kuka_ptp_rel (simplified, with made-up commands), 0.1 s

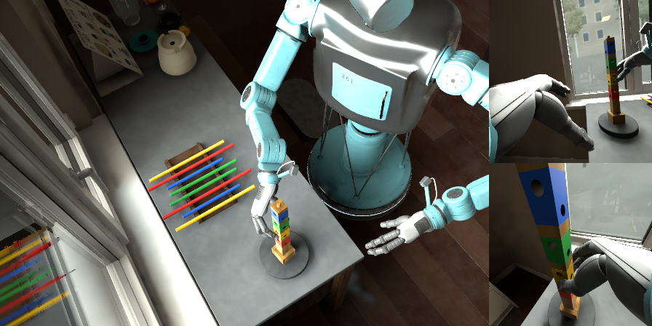R joints 63 7 -44 85 21 -65 82, 665 40 908, 19 68 -71, 96 -29 -3, 24, tips 15 24 124, 24 63 125, 6 64 125. L joints 31 81 -44 119 122 8 -15, 526 268 894, 40 -64 -65, -87 -4 -49, 96, tips 15 12 123, 21 -106 124, 4 -106 125. Torso joints 214. Base. Camera 1021 340 2094, -35 -37 -86, -58 80 -11

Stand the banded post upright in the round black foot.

R: PTP_REL {A1 -0.70, A2 0.10, A3 -0.12, A4 -0.23, A5 -0.36, A6 0.83, A7 -0.07}
R: GRIP(9.4)
